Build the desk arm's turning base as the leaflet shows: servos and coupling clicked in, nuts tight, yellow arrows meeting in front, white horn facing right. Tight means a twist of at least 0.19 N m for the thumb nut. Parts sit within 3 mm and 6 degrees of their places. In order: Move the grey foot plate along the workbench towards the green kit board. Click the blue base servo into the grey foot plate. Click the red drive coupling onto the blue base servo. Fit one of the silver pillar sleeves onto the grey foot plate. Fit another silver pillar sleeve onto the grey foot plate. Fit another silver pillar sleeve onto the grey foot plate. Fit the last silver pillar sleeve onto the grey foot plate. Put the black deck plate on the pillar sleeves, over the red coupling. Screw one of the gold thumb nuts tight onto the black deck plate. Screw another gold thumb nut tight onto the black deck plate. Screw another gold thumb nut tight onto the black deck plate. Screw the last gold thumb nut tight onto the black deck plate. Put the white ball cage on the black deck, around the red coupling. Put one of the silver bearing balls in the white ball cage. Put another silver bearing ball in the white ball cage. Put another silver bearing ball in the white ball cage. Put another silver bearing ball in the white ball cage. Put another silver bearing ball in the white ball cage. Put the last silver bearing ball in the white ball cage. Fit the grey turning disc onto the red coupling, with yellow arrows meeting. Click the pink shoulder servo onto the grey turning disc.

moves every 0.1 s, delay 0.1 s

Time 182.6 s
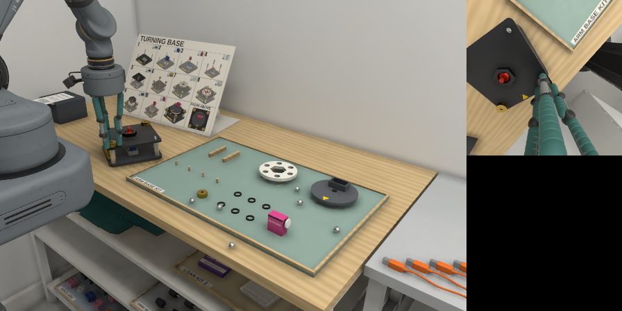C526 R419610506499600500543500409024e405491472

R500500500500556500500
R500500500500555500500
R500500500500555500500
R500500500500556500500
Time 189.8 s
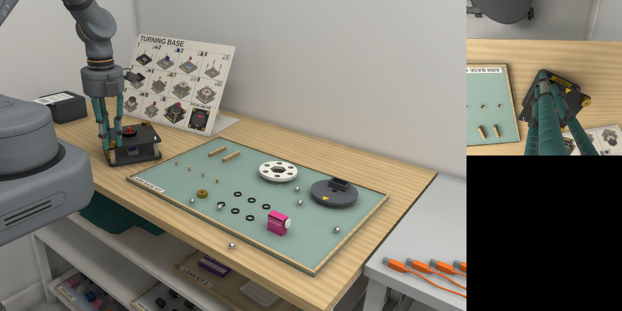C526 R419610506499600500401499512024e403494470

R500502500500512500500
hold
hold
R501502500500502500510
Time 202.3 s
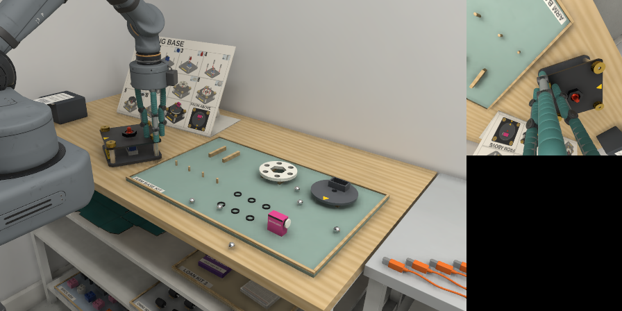C526 R446609518499600500449500414033e420501479

R500500500500445500500
R500500500500444500500e501498500
R500500500500445500500
R500499500500445500500
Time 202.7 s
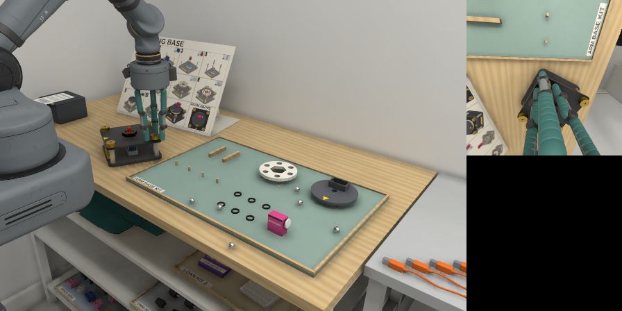C526 R446609518500600500529500404033e421500480

R500500500500445500500
R500501500500444500500
R500500500500444500500
R500499500500445500500e502498501
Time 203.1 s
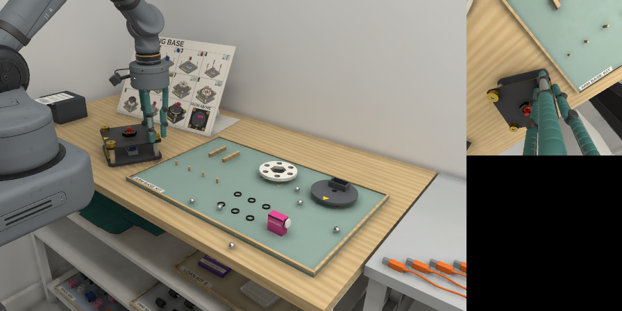C526 R446609518500600501590501457033e423498481

R500500500500445500500
R500500500499445500500
R500500500499444500500
R500500500500445500500
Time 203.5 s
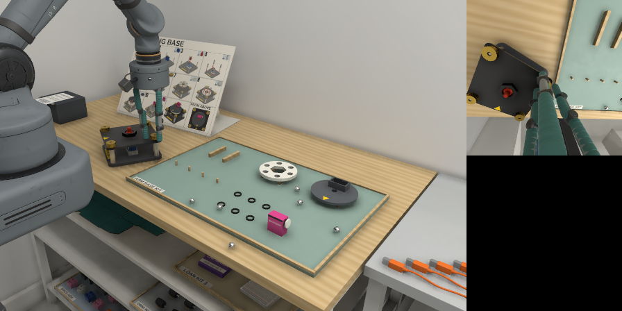C526 R446609518499600500593501537033e424496482

R500500500500445500500e501500501
R500500500500444500500
R500500500500445500500
R501500500500445500500
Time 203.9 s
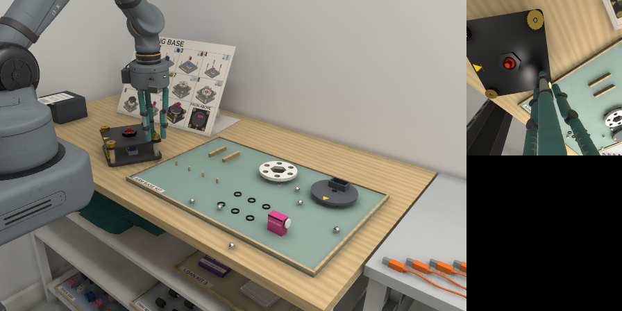C526 R446609519499600500536500593033e425495482

R500500500500445500500
R500500500500444500500
R499500500500448500486
R500500500500466500500
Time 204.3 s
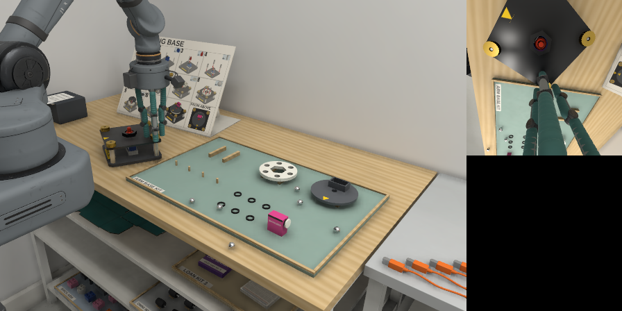C526 R446609518499600500457500590033e426494483

R500500500500485500500
R500500500500496500500
hold
hold
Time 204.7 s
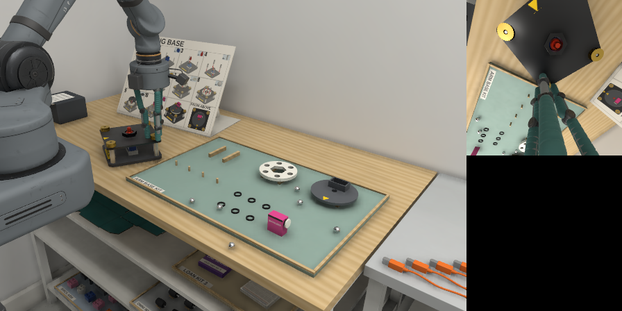C526 R447609518499600500445500583024e427493483

R500500500500500500495
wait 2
R500500500500523500500e496503498
R500500500500546500500
R499500500500555500500
R500500500500555501500
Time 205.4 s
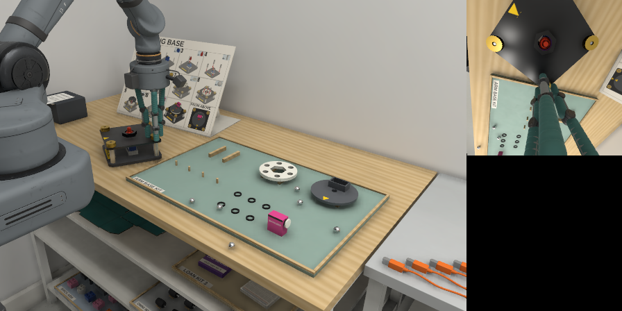C526 R447609518500600500485500599024e425495483

R500500500500555500500
R500500500500556500500
R500500500500555500500e495505497
R500500500500555500500
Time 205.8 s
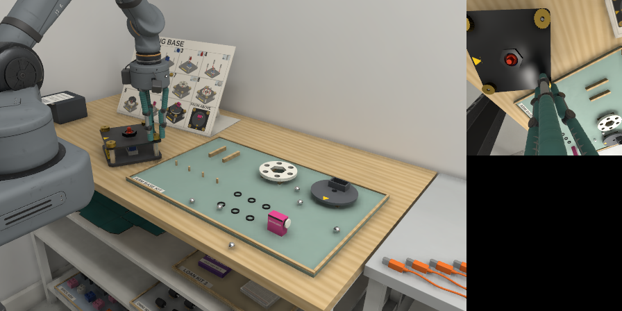C526 R447609518499600500563501578024e424496482

R499500500500555500500
R500500500500556501500
R500500500501555500500
R500500500500556500500
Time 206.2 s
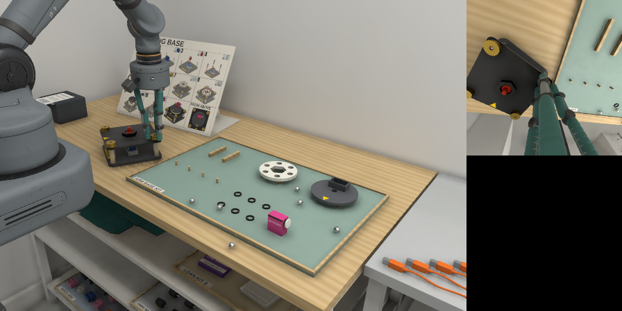C526 R447609518499600500600501506024e423497481

R500500500500555500500
R500500500500555500500
R500500500500556500500e496505497
R500500500500556500500
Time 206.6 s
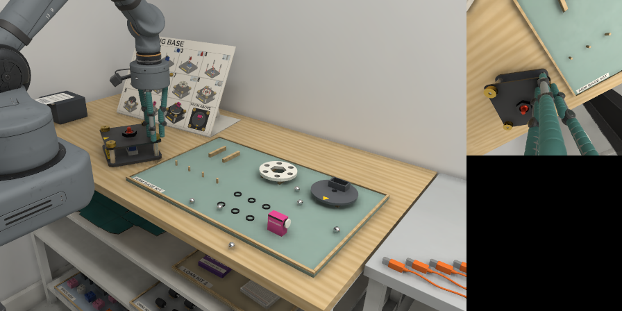C526 R447609518499600500573500431024e422499481

R499500500501555500500
R500501500500555500500
R500501500500556500500
R500501500500556500500
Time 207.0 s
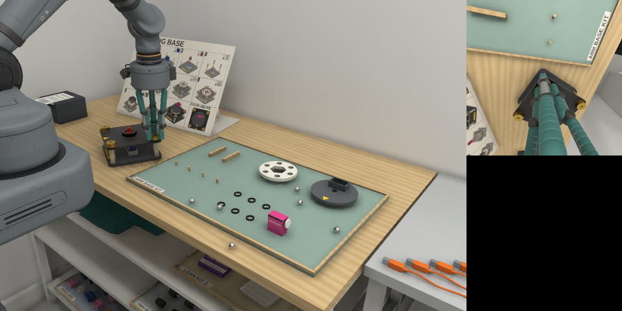C526 R447609518499600500499500400024e421500480

R500501500500556500500
R500501500500555500500e496505496
R500501500500555500500
R500501500500555500500
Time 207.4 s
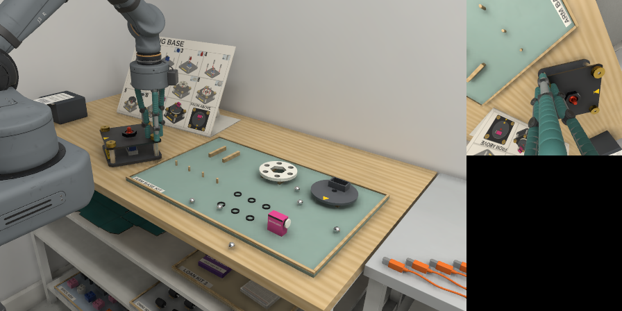C526 R447609518499600500425499434024e420502479

R500501500500555500500
R500501500500555500500
R500501500500556500500
R500501500500548500510
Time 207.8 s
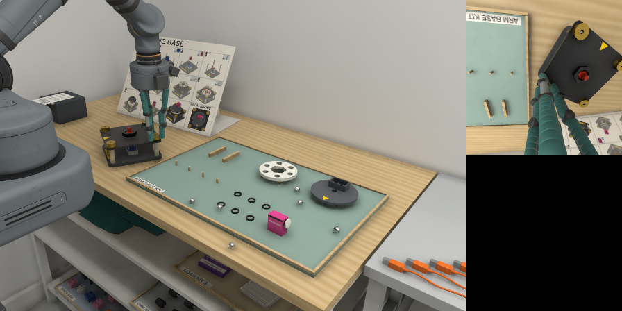C526 R446609519499600500400499510024e420503478

R500501500500510500509e498502498
R500501500500468500500
R500500500500448500500
R500500500500444500500
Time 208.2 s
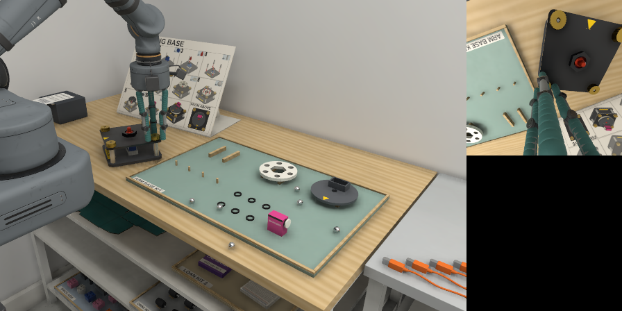C526 R446609518499600500400499506033e420503479

R500499500500444500500
R499499500500444500500e500498500
R500500500500445500500
R500500500500445500500
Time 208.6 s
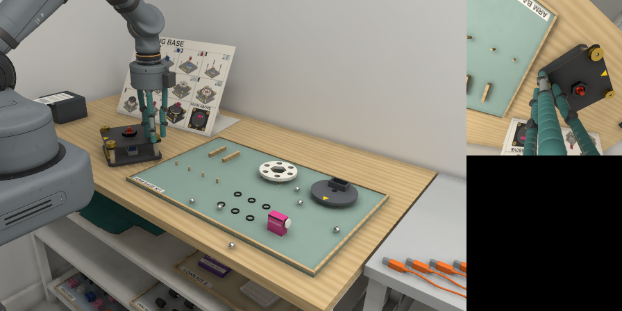C526 R446609518499600500428500430033e420502479

R501500500500445500500
R500500500500444500500
R500500500500444500500
R500500500500445500500e501499501
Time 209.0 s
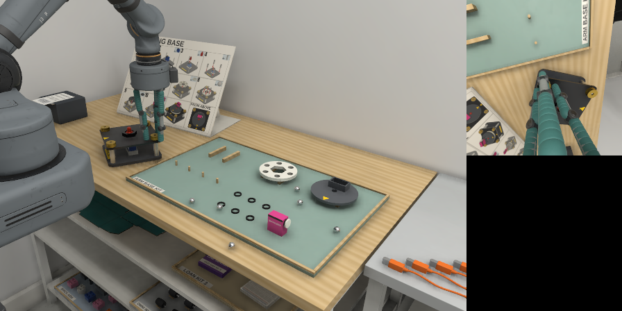C526 R446609518500600500503500400033e421500480

R500500500500445500500
R500500500500445500500
R500500500500445500500
R500500501500445500500
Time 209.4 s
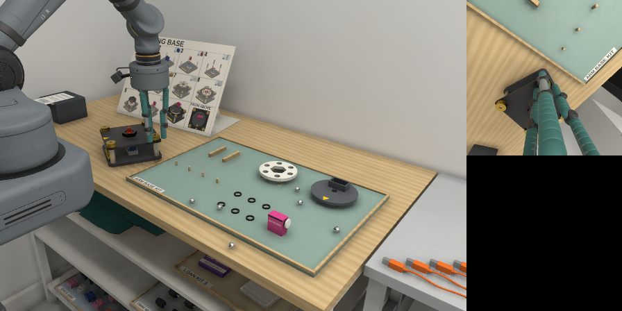C526 R446609518500600500575500434033e422498480

R500500500500445500500
R500500500500444500500e502499501
R500500500500444500500
R499500500499445500500
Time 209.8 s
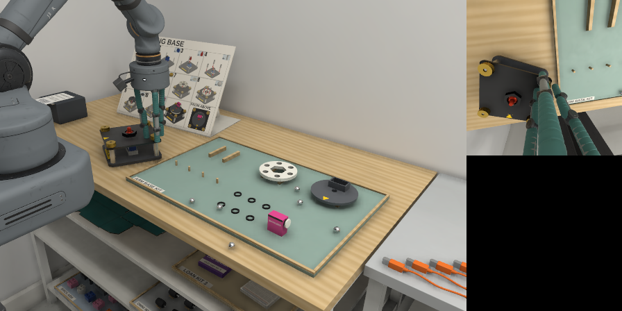C526 R446609518499600501599501511033e423497481

R500500500500445500500
R501500500500445500500
R501500500500445500500
R500500500500445500500
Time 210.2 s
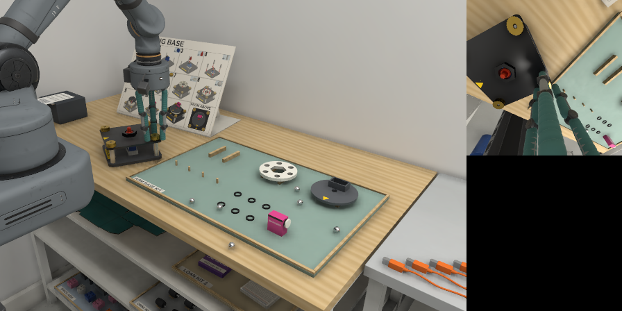C526 R447609519499600500559500581033e425495482

R500500500500445500500e501498500
R500500500500444500500
R499500499500444500500
R500500500500448500486
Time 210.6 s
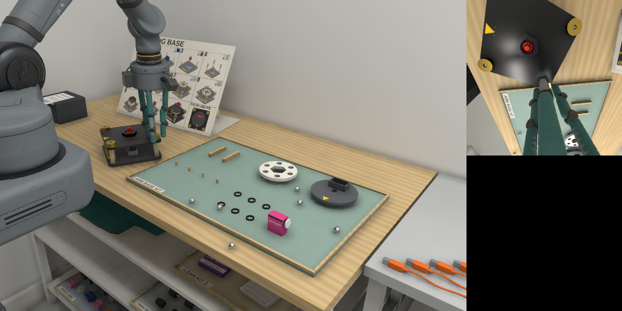C526 R446609518499600500480500598033e426494483

R501500501500466500500
R500500500500485500500
hold
hold
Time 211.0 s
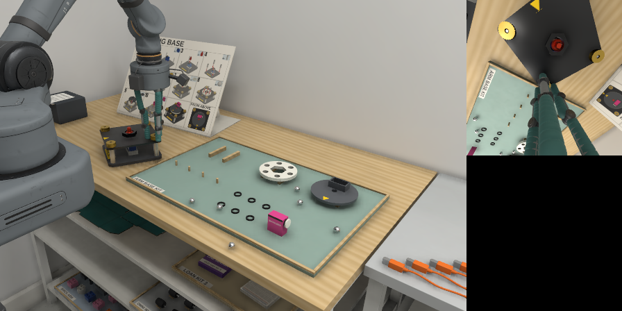C526 R447609518499600500441500581024e427494483

hold
hold
R499500500500523500500
R499500500500546500500
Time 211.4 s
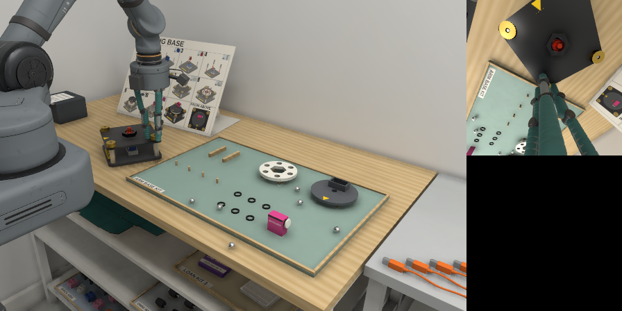C526 R447609518499600500453500588024e427494483

R499500500500555500500e494504497
R500500500500556500500
R499500500500556500500
R500500500500556500500
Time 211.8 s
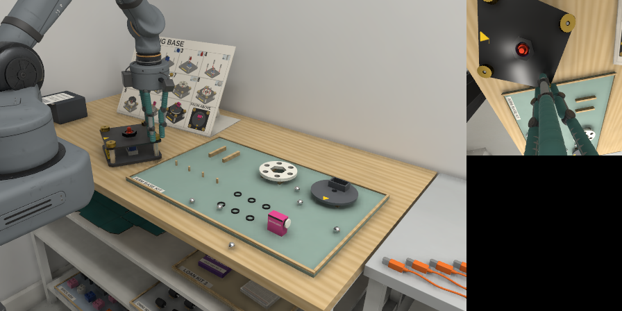C526 R447609518499600500533500594024e425496482

R500500500500556500500
R500500500500556500500
R499500500500556501500e496506497
R500500500500556501500
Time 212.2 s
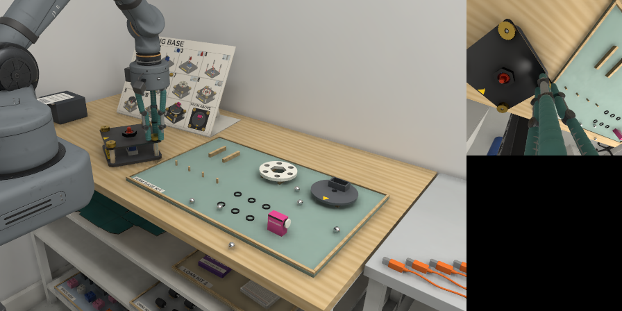C526 R447609518499600500592501539024e423497482

R499500500500556500500
R500500500500556500500
R500500500500556500500
R500500500500555500500
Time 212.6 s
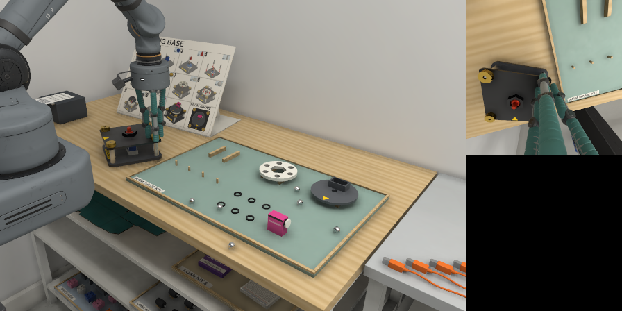C526 R447609518499600500591501458024e422499481

R500500500500556500500
R500500500500556500500
R500500500500556500500
R500500500500556500500e496506497
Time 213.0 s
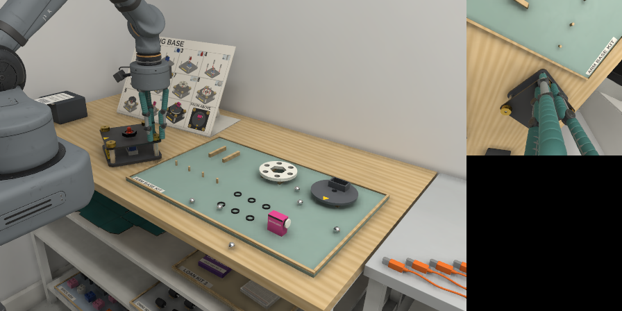C526 R447609518499600500530500405024e422500480

R500500500500556500500
R500499500500556500500
R500499500500556500500
R500499500500556500500
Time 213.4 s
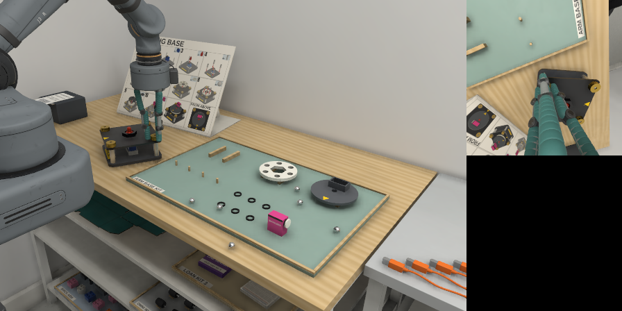C526 R447609519499600500449499414024e421501479

R500499500500556500500
R500499500500556500500
R500499500500556500500e497505497
R500499500500555500500
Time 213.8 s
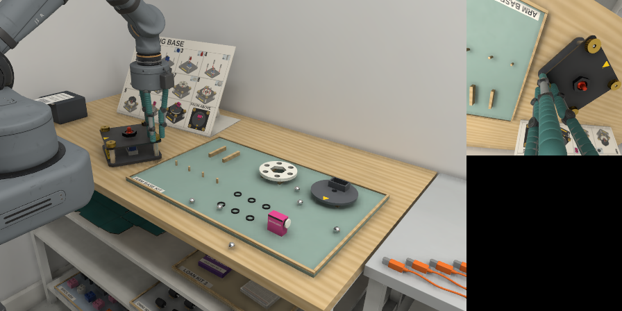C526 R447609519499600500402499480024e420503479

R500499500500555500500
R500499500500549500510
R500499500500510500509
R500499500500468500500
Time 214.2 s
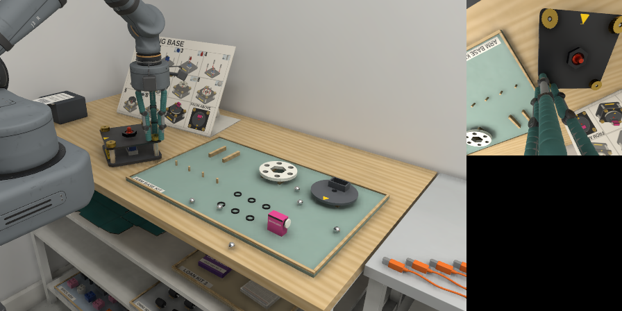C526 R447609519499600500406499534029e419504478

R499501499500448500500
R499501500500444500500e501498501
R500500500500444500500
R500500500500445500500
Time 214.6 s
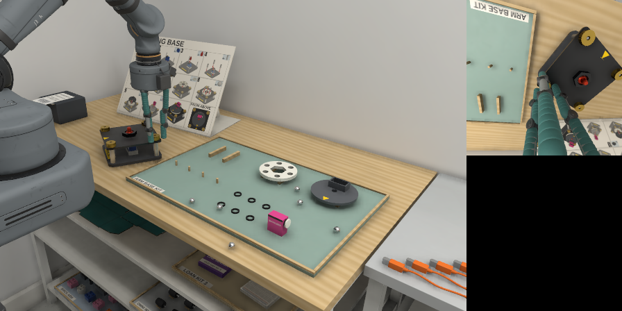C526 R446609518499600500410499456033e420502479

R501500500500445500500
R500500500500444500500
R500500500500444500500e500499500
R500500500500445500500
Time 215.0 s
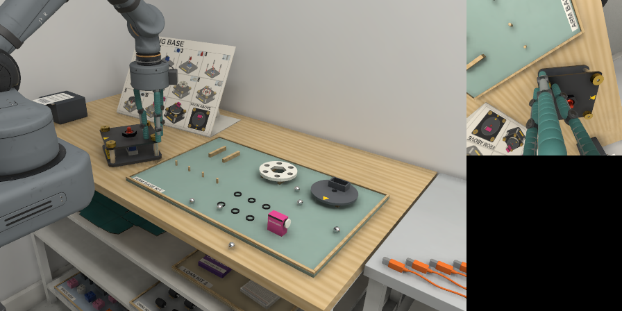C526 R447609519499600500472500404033e421501479

R499500500500445500500
R500500500500445500500
R501500500500445500500
R500500500500445500500
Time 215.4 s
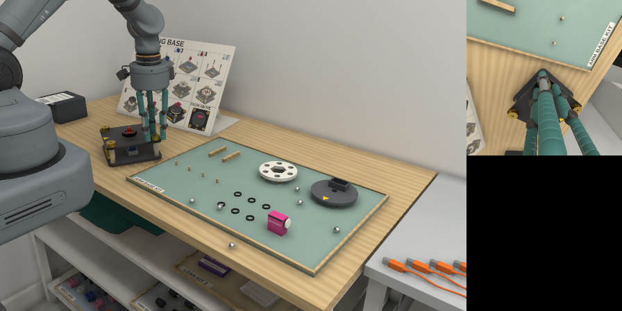C526 R447609518499600500551500414033e422499480

R500500500500444500500
R500500500500444500500e502498501
R500500500500445500500
R500499500500445500500
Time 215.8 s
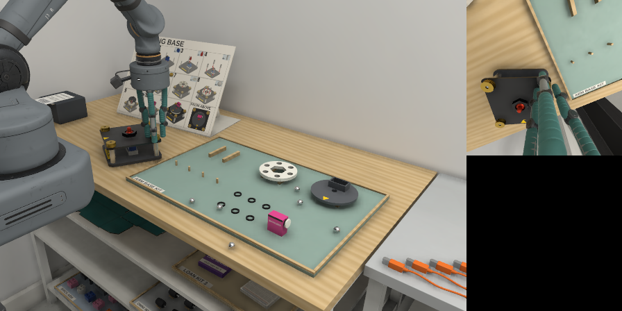C526 R446609518499600500598501479033e423498481

R500499500500445500500
R500500500500445500500
R500501500500444500500e502500502
R500500500500444500500
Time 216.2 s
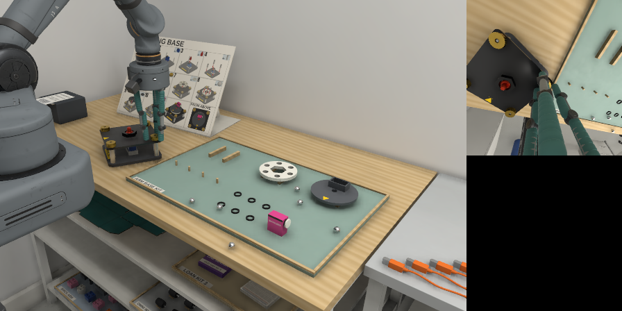C526 R447609518499600501582500558033e424496482

R499500500500444500500
R501500500500445500500
R501500500500445500500
R500500500500445499500
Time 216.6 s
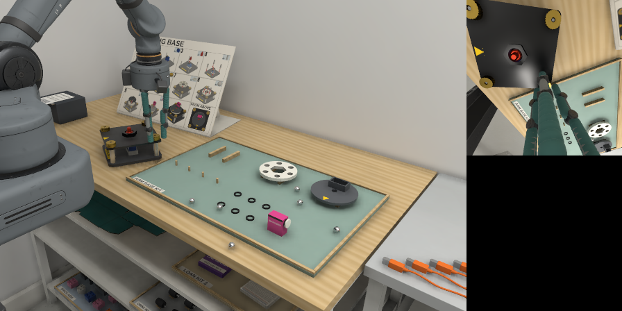C526 R447609518499600500513500599033e426495483

R499500500500444499500e501499502
R499500500500448500486
R500500500500466500500
R501500500500485500500
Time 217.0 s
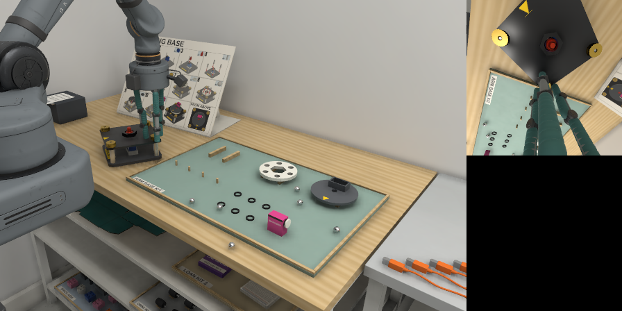C526 R446609518499600500445500584026e426494483

hold
hold
R500500500500523500500
R500500500500546500500
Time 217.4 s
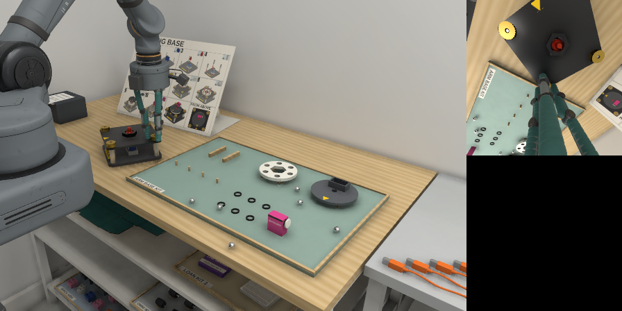C526 R447609518499600500453500588024e426494483

R499500500500556500500
R499500500500556501500
R500500500500556501500e495505496
R500500500500556500500
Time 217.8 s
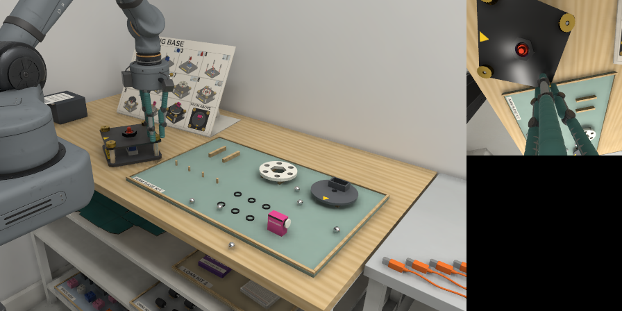C526 R447609518499600500534500594024e425496482

R499500500500556500500
R500500500500556500500
R500500500500556500500
R500500500500556501500
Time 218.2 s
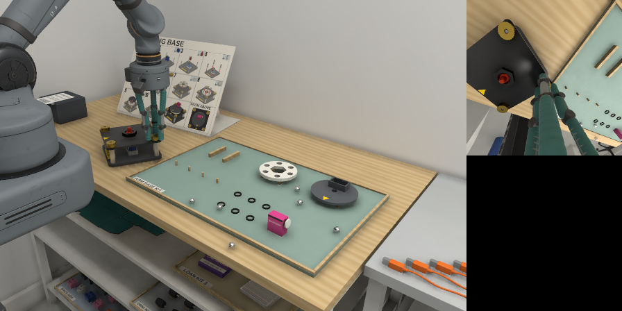C526 R447609518500600500592500538024e423497482

R500500500500556501500
R500500500500556500500
R499500500500555500500e496506498
R499500500500556500500
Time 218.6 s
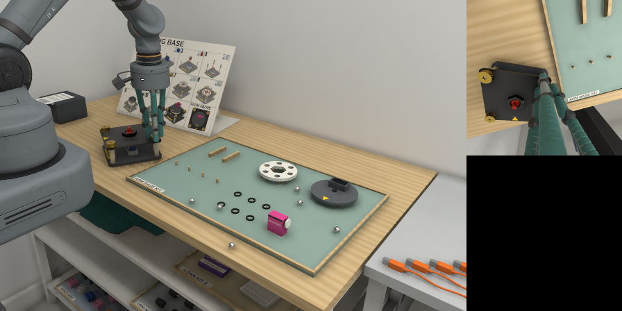C526 R447609518499600500591501458024e422499481

R500500500500556500500
R500500500500556500500
R500500500500556500500
R500500500500556500500
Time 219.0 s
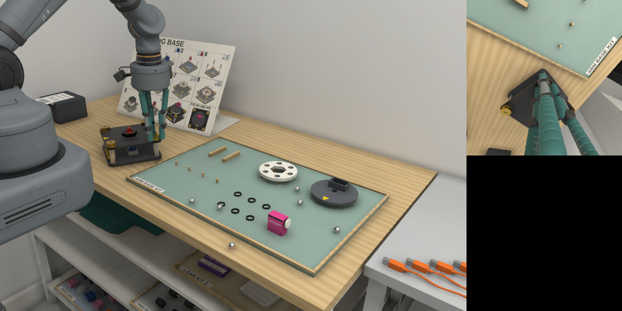C526 R447609518499600500529500404024e422500480

R500500500500555500500
R500500500500556500500e497505497
R500500500500556500500
R500501500500556500500
